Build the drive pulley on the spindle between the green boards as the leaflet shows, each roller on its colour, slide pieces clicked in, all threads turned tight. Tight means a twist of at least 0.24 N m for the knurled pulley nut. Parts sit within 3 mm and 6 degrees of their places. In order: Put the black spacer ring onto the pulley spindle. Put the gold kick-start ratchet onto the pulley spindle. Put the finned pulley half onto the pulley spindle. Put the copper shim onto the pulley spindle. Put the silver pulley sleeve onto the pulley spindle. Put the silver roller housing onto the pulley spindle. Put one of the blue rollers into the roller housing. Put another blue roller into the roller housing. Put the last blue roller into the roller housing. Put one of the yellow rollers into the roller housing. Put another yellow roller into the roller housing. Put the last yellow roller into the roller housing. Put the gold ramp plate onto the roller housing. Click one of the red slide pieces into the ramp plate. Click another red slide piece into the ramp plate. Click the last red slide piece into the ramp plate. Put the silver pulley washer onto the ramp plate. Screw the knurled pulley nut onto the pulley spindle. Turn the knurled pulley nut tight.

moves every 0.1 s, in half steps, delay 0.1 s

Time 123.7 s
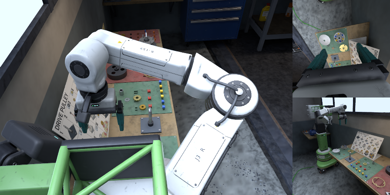C543 R463636363500600500400500496094e542596347

hold
B500499501
B499496503
B498491505
B498487507
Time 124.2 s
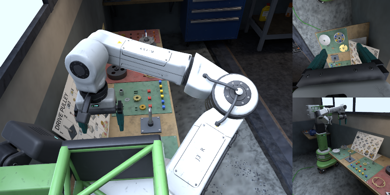C543 R463636362500600500400500495094e542596348

B498483510
B497478513
B496474516
B495470518
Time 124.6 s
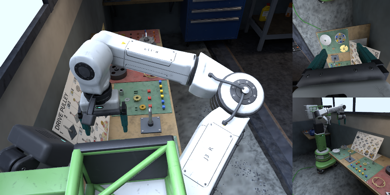C543 R466636360500600500400500491094e546596349

B495467520
B494463523
B494459525
B494456526
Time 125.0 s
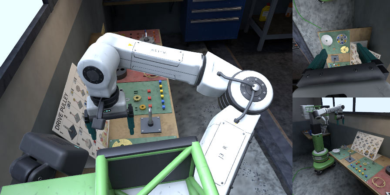C543 R472635357500600500401500485094e552596351

B493453528
B492450530
B492448531
B493446532
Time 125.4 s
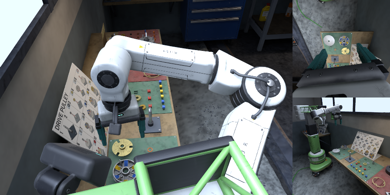C543 R480636353500600500403500476094e560596354

B493444534
B492443535
B491442535
B491441535
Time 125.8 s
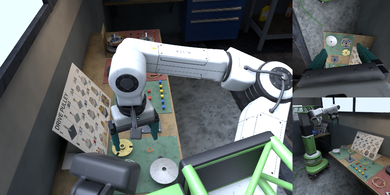C543 R489636349500600500406500466094e569596359

B492440536
B492440536
R500500500 B492440536
B492440536
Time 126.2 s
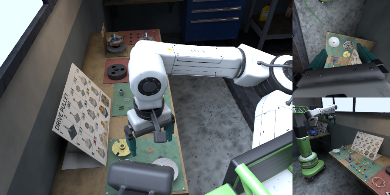C543 R498636347500600500410500457094e575596363

B492441535
B492443534
B492444534
B492446533
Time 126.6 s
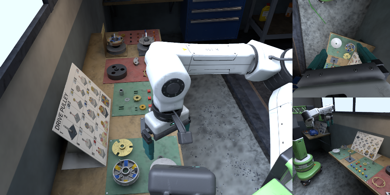C543 R508636345500600500415500447094e583596370

B492448531
B493450530
B494453529
B494456526
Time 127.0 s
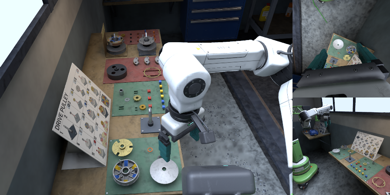C543 R518636345500600500421500439094e591596378

B494459524
B494463523
B494466521
B495470518
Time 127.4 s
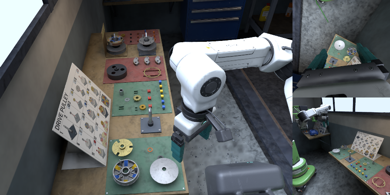C543 R524636345500600500425500433094e595596383

B496474515
B497478513
B497482511
B498487508
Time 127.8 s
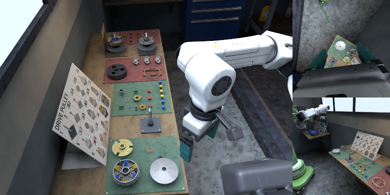C543 R528636345500600500428500430094e597596386

B499491505
B499495503
hold
hold
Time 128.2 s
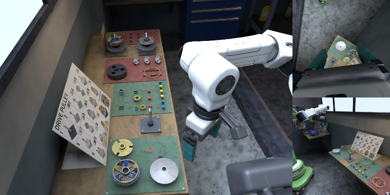C543 R529636345500600500429500430094e598596387

hold
hold
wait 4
R498506506500512500460
R495514514500528500460
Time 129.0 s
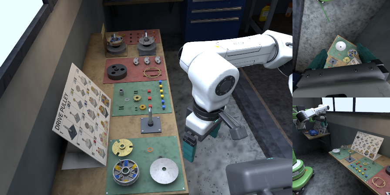C543 R529636345500600500428500430094e598596387

R488528527502552502460
R483540537502574502500
R481546546502588502460e506504502
R482548548504594502460e499518508
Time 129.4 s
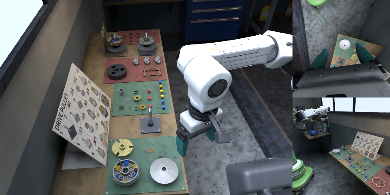C543 R526643352500600501406500467079e600595387

R480550548504596500463
R480550548504596500500
R482550550504596500500e489526509
R482550550504596500500e485532511
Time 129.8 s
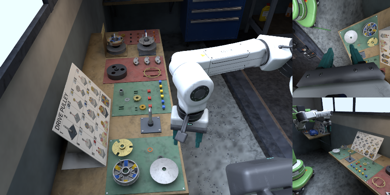C543 R522653362502600504407500536043e598599388

R482552548502598500500
R481548546502598498500
R482550548502596498500
R480550548502596498500
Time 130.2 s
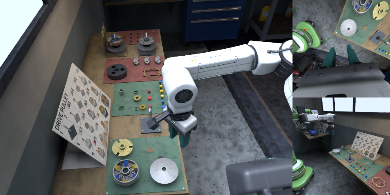C543 R518664372506600502453501588037e594602389

R482550548502596498500
R481550546502596498500
R479550546500596498500
R479550546500596498500
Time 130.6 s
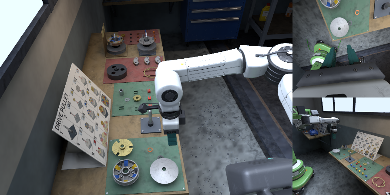C543 R514675382508600498522500598037e590607390

R479550546500596496500
R479550544500596498500
R479548544498592498500
R481548542498586500500
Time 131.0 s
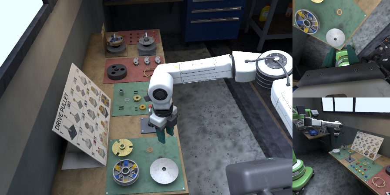C543 R509685391507599492574500567037e587611391

R485546535500570500500
R488544523500552500500
R493536513500530500500
R496528506500512500500
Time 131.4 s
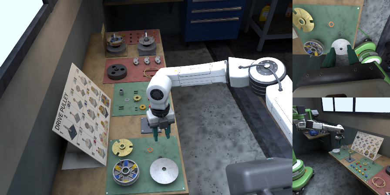C543 R506696398502599488598500518037e584619392

hold
R500504500
hold
hold
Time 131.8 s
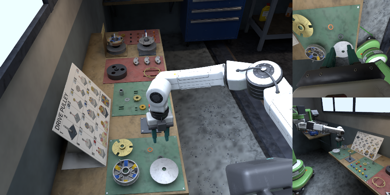C543 R505698399502599488599500515037e583620392

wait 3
R500516500
R500538500
R498572502
R496594502
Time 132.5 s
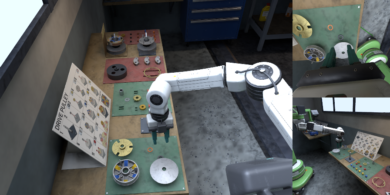C543 R505702399502599488599500515037e583622392

R498598500
R498580500500502502500
R500554502
R500534500
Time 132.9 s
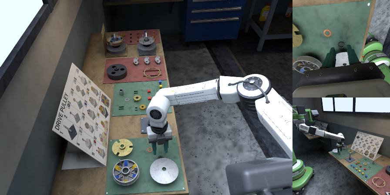C543 R505723399502599488599500514037e580636392

R500516500
hold
hold
hold
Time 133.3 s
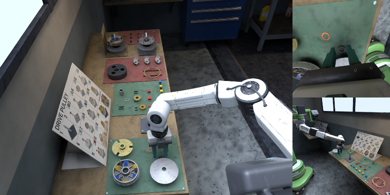C543 R505726399501599488599500514037e579637392

hold
hold
R500496500
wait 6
R503508492
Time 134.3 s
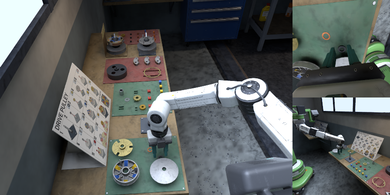C543 R505726399501599488599500514037e580637392

R505518486500498498481
R503522488
R500518494
hold
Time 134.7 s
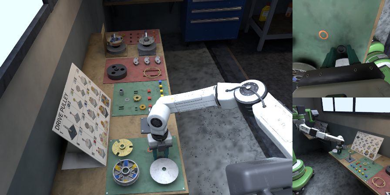C543 R505730397502599488599500515037e579639392

hold
R500500500
hold
hold
R500500500500500500492
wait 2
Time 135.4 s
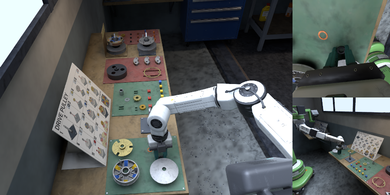C543 R505730397502599488599500515025e579639392

R500498504
R499496510
R497498512
R497502508
hold
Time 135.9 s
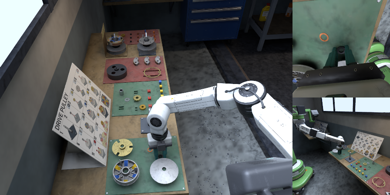C543 R505730399502599488599500515025e578639392

hold
hold
R502500500500500500511
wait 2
R500500500
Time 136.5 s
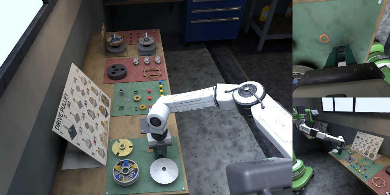C543 R505730399502599488599500515033e578639392

hold
hold
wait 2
R500486500502500502500
R500474502508502501500
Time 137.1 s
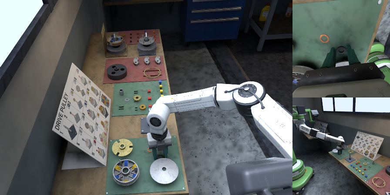C543 R505730399502599488599500515036e578639392

R500474506526506502500
R498482506544508505506
R498484506555508506500
R498486506557508506500
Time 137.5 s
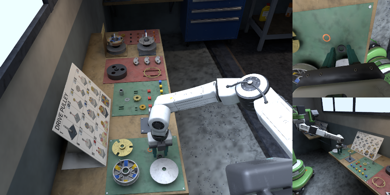C543 R505726400500600506599499512036e579630392

R500488506554508504500
R500490504546508503500
R500500504532506502500
R500508502516504501500
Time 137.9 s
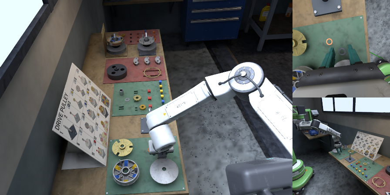C543 R505723402497589545600500506042e567617388

R500508500506502500500
hold
hold
hold
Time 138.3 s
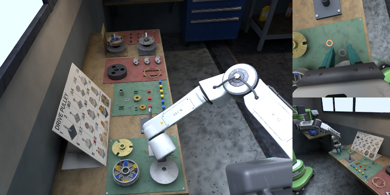C543 R505725402498587550600500505042e565618387

hold
R502500500
R502502500
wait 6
R500508500502502500500
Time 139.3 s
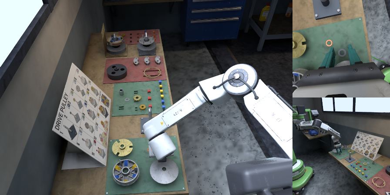C543 R505725402498587549600500505042e565618387

R500516498502502500477
R500518498e502522504
R500512500e513522507
R502508500
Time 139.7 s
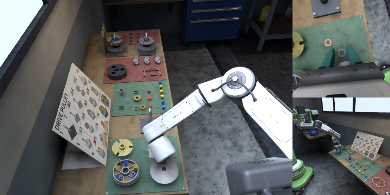C543 R505728402498587550600500504034e565622388

R500502500
hold
hold
R500500498500500502492
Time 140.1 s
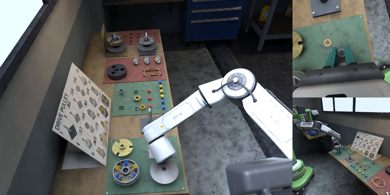C543 R505728402498586550600500504025e566623388

hold
hold
hold
R500484504
R499466510
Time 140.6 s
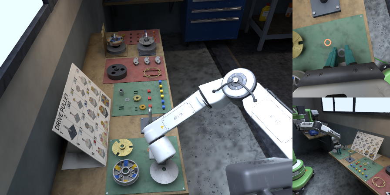C543 R505728402498586550600500504025e566623388

R495442535
R489426563
R485422587
R481426598
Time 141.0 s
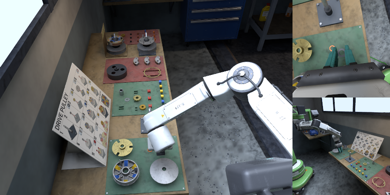C543 R503718409498586550600500504025e569616388

R480428604500500500500
R480428604
R481434598
R485444589
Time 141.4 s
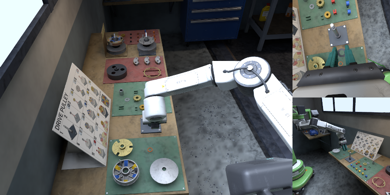C543 R498701433498587550600500503025e572614389

R486466575
R488486559
R493506535
R497516514
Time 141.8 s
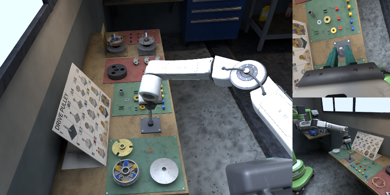C543 R496695446498587550600500504025e570617388

R500514502
R500504500
hold
hold
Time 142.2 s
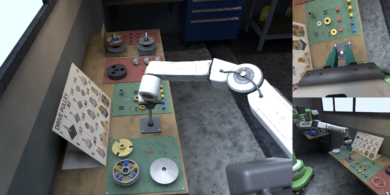C543 R495697448498586550600500504025e569619388

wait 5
R500508500
R500518500
R500526500
R500528500
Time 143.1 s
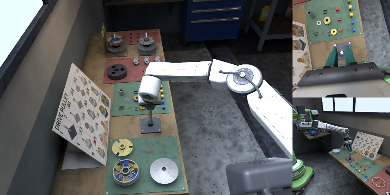C543 R495699448498586550600500504025e568621388

R500532498
R500538498
R500550500
R500566500
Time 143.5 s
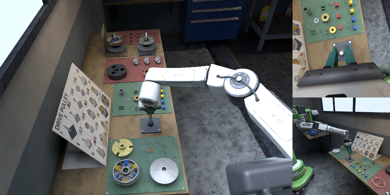C543 R495707448498586550600500504025e566626388

R502568500
R500560500500498500500
R500542500
R500526500
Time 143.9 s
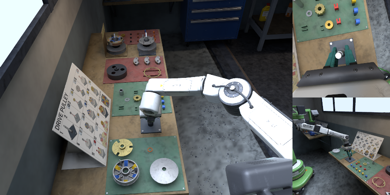C543 R495721448498587550600500504025e564635388

R502510498
hold
R500500500
hold
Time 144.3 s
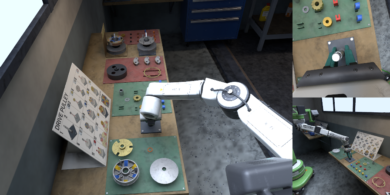C543 R495723448498587550600500504025e564636387

hold
R500500500500500500511
hold
hold
hold
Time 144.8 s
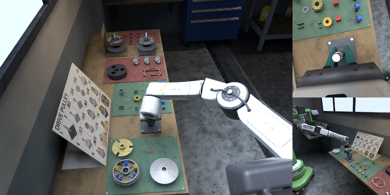C543 R495723448498587550600500504031e564636387

hold
hold
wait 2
R500486500
R500470500
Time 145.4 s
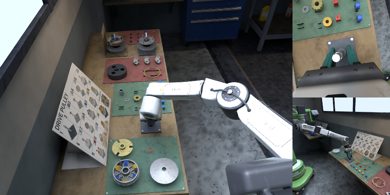C543 R495722448498587550600500504036e564635387

R502442500
R502422500
R500410500
R498412498
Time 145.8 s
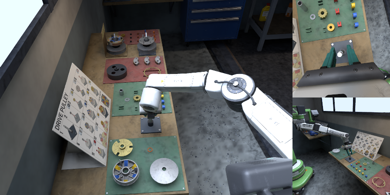C543 R495708448498586550600500504036e567626389

R500424500
R502440500
R500460500
R500474500
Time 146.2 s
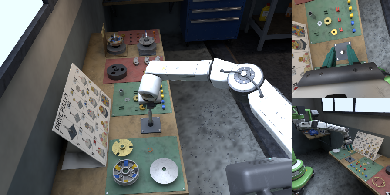C543 R495694448498587550600500504036e569618388

R500488500
hold
hold
hold
B501498500
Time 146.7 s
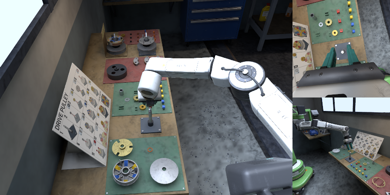C543 R495693448498587550600500504036e569617388

B506494500
B512489500
R500502502 B518483500
B523477500
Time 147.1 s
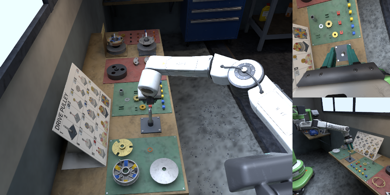C543 R495693454498587550600500504036e569617395

B528473499
B531471499
B533469500
B534468500
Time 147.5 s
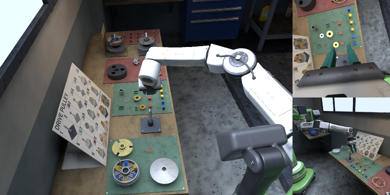C543 R495693469498587550600500504036e569617409

B533468499
B531470499
B528473499
B524477500
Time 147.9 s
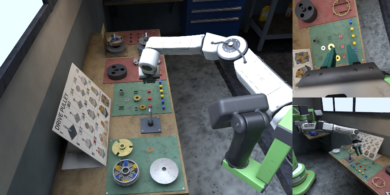C543 R496693491498587550600500504036e569617432

B519482500
B512488499
B506494500
hold
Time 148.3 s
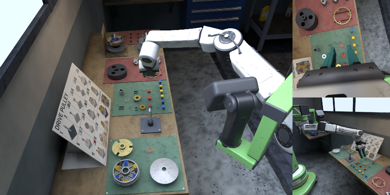C543 R496693501498587550600500504036e569617440

hold
hold
hold
hold
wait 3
